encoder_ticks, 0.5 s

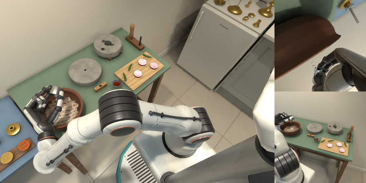R joints -68 49 97 -132 108 0, 527 394 167, 62 -73 27, 78 56 -27, 34, tips 21 36 176, 34 91 178, 9 91 178, -14 59 84, -30 57 76. Torso joints 525. Base. Camera 8 381 886, 39 -37 -84, -55 -83 11
1270,2605,3156,544,3273,2050,34,21,36,176,34,91,178,9,91,178,-14,59,84,-30,57,76,525,0,0,2048

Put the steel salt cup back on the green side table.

1276,2661,3134,379,3434,1921,19,22,42,175,33,87,177,9,90,177,-14,59,84,-30,57,76,525,0,0,2048
